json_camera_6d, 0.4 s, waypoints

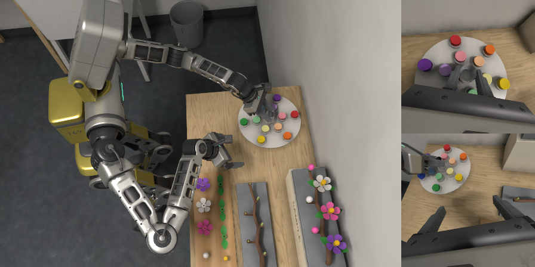R 114 63 1251, 64 7 77, 44 79 -44, 110. L 273 -76 1377, 67 52 52, -35 85 -40, 35. Base. Camera 2066, -8 -45 -89
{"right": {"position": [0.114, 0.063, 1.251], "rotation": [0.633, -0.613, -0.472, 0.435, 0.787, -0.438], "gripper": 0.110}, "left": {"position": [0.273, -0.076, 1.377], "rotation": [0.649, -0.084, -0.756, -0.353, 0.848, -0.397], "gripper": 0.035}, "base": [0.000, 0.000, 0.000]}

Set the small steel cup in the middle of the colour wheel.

{"right": {"position": [0.114, 0.063, 1.251], "rotation": [0.633, -0.613, -0.472, 0.435, 0.787, -0.438], "gripper": 0.110}, "left": {"position": [0.273, -0.074, 1.382], "rotation": [0.648, -0.078, -0.758, -0.361, 0.845, -0.395], "gripper": 0.050}, "base": [-0.001, 0.000, 0.000]}
